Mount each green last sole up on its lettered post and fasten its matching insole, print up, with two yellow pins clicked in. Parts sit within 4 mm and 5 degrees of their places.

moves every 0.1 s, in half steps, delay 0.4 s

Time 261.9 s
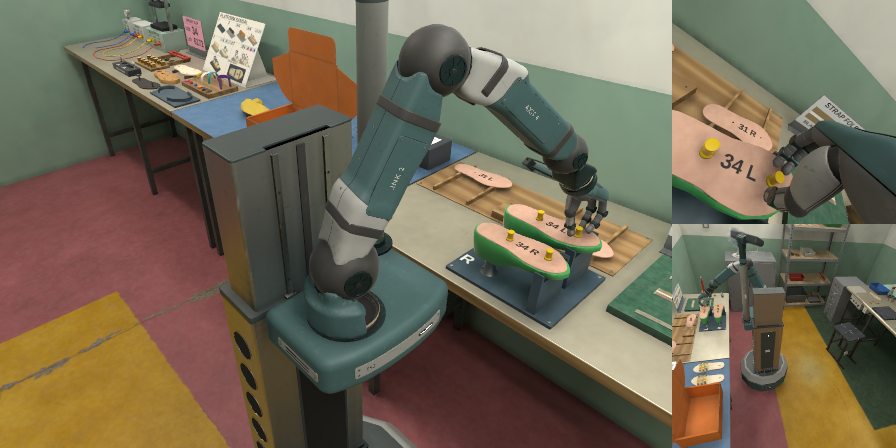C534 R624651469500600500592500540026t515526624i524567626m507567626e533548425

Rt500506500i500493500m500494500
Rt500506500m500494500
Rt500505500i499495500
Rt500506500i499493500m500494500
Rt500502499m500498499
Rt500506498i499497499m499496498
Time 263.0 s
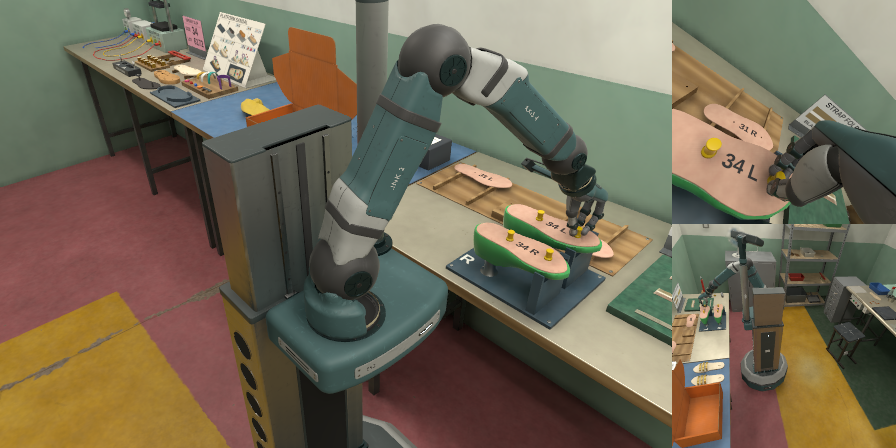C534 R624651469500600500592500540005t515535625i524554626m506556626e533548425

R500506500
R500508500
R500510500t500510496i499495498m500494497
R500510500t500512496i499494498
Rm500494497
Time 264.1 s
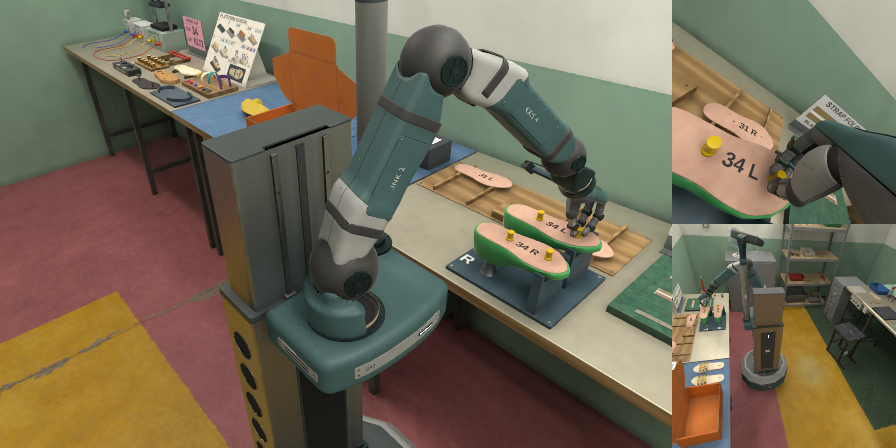C534 R624652469500600500592499540003t516537624i524554625m507556625e533548425

Rt499510496i499495498m499494497
Rt500512496
Ri498495498m500493497
Rt500509497i499496499m500495498
R499498498t500503499i500499499m500498499
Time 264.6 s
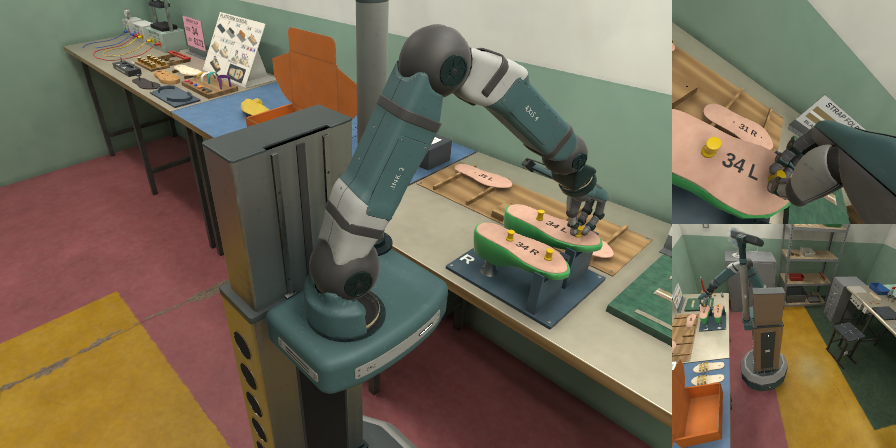C534 R624651469500600500592500540003t515537624i524555625m506556625e533548425

R499500498t500499500i500501500m500501500
Rt500497500i500503500m500503500
R500496500t500495500i500505500m500505500
R500488500t500490500i500511500m500510500
R501482502t500492500m500508500
R504466505t500495500m500505500
R508448507t500496500i500505500m500504500
R512430512t500487500i500513500m500513500
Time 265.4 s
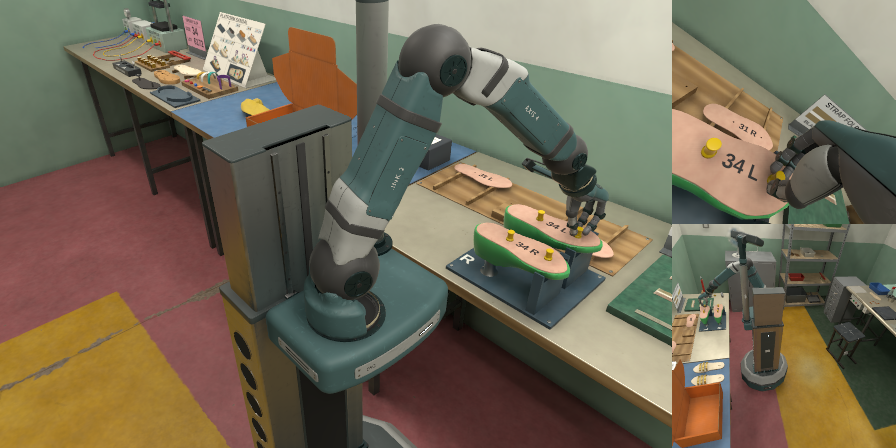C534 R624651469500600500592500540009t515534624i524557625m506559625e533548425

R516420514500498500500t500488500
R519422515
R516432514
R512450510
R507468505
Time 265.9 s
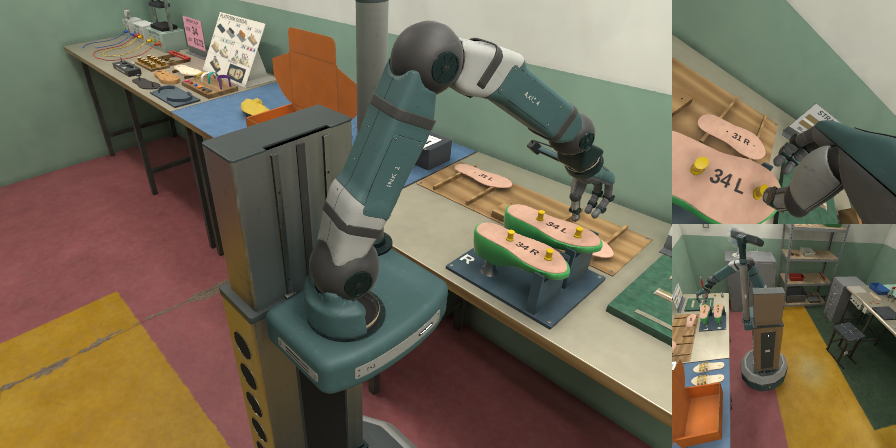C534 R626640471500600500591500540032t515523624i524570625m506571625e529547423

R504484503
hold
hold
hold
hold
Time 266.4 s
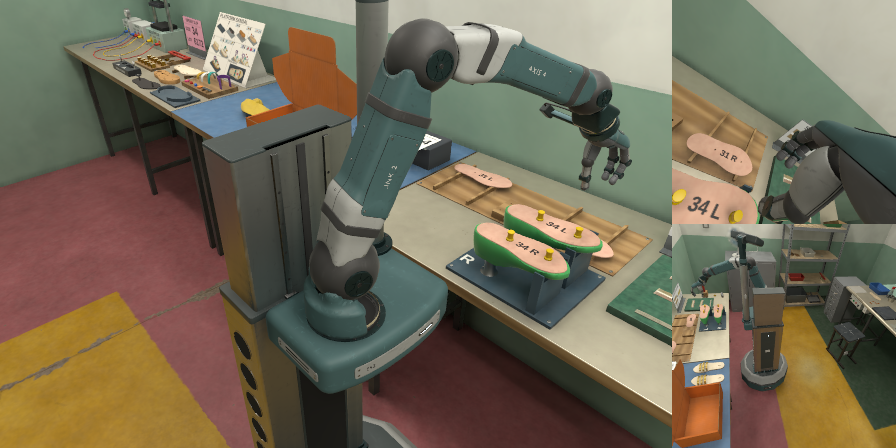C534 R629624474500600500591500541050t515514624i524579625m506580625e528546423

hold
hold
hold
hold
hold
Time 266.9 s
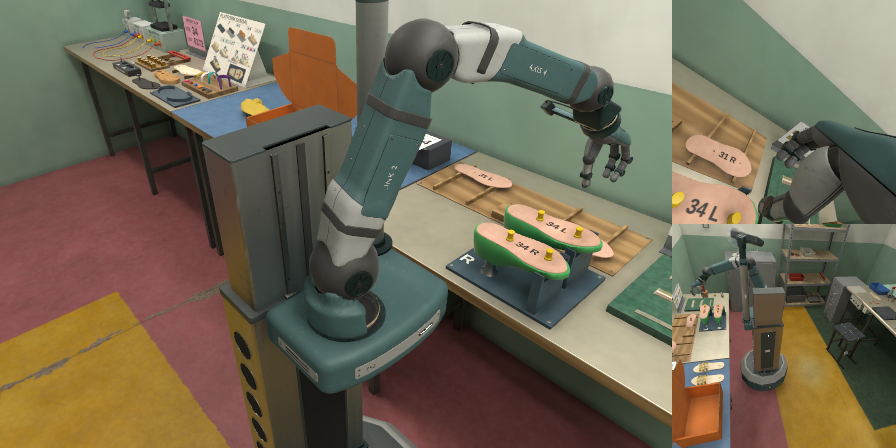C534 R630623474500600500591500541050t515514624i524579625m506580625e528546423

hold
hold
hold
hold
hold
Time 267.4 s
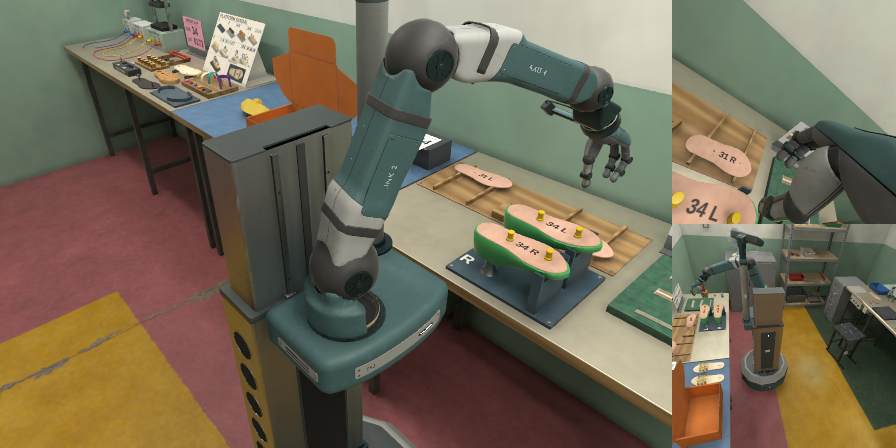C534 R630623474500600500591500541050t515514624i524579625m506580625e528546423

done
